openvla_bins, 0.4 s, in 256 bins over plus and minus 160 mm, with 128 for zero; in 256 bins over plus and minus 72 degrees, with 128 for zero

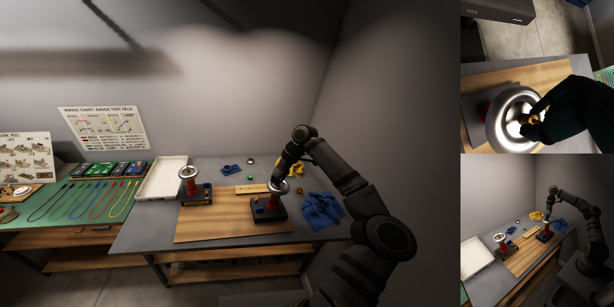R 199 115 627, 17 61 77, -83 51 -22, 7, tips 13 25 105, 13 52 106, 5 37 62. Base. Head -3 34. Camera 1512, 0 -83 -56

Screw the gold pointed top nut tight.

127 128 128 124 175 158 0 129 135 125 129 122 124 128 128 126 128 128 128 128 128
